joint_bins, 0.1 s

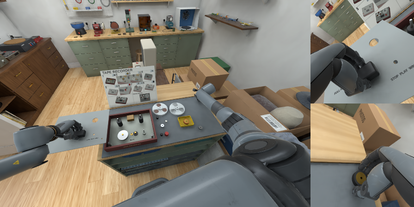R joints 24 47 -21 49 26 -44 50, 602 -618 26, 0 0 -100, 70 -71 0, 41, tips 17 17 124, 26 75 125, 6 75 125, -13 40 66. L joints 67 95 -106 127 23 -31 81, 505 294 154, -1 0 -100, -99 14 1, 29, tips 17 -24 123, 26 -69 125, 6 -69 124, -15 -69 121. Torso joints 771. Base. Head -19 49. Camera 125 -26 693, 62 -22 -75, -33 -94 0

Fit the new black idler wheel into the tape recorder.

128 128 128 128 128 128 128 86 128 129 128 128 127 128 128 127 128 128 128 128 128 128 128 128 128 128 128 37 128 128 128 128 128 128 128 128 128 128 128 128 128 128 128 128 128 128
